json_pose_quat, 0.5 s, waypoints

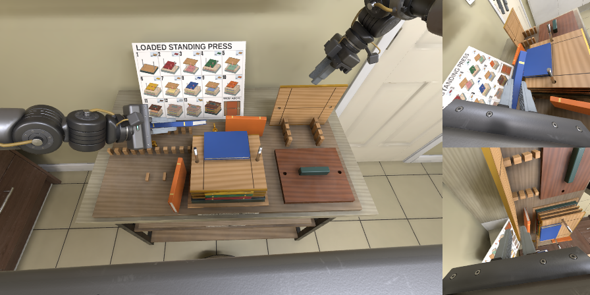R 671 -336 262, 0 47 -88, -100 2 1, 19. L 519 118 241, 44 -75 -49, -75 -1 -66, 14. Base. Camera 121 -3 722, 54 -3 -84, -6 -100 0
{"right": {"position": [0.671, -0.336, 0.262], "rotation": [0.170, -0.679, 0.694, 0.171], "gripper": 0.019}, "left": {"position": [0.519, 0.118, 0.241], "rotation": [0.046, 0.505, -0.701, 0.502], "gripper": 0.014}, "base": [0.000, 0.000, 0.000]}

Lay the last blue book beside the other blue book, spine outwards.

{"right": {"position": [0.677, -0.346, 0.256], "rotation": [0.172, -0.678, 0.695, 0.167]}, "left": {"position": [0.414, 0.018, 0.263], "rotation": [-0.085, 0.361, -0.637, 0.676], "gripper": 0.007}}
